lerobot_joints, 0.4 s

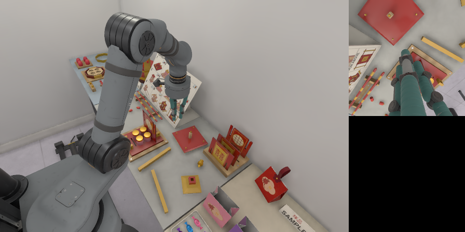R joints -28 8 22 105 -17 59 19, 542 195 943, 5 0 -100, -23 -97 -1, 22. Torso joints 721. Base. Camera 165 -252 1505, 45 56 -70, 80 -59 5
{"j1.pos": -28.0, "j2.pos": 7.7, "j3.pos": 22.4, "j4.pos": 104.7, "j5.pos": -17.0, "j6.pos": 58.6, "j7.pos": 18.7, "grip.pos": 17, "t1.pos": 721.0, "forward.pos": 0.0, "left.pos": 0.0, "turn_left.pos": 0.0}

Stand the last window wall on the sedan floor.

{"j1.pos": -19.6, "j2.pos": 6.5, "j3.pos": 25.4, "j4.pos": 98.8, "j5.pos": -17.4, "j6.pos": 59.1, "j7.pos": 0.4, "grip.pos": 17, "t1.pos": 721.0, "forward.pos": 0.0, "left.pos": 0.2, "turn_left.pos": 0.0}
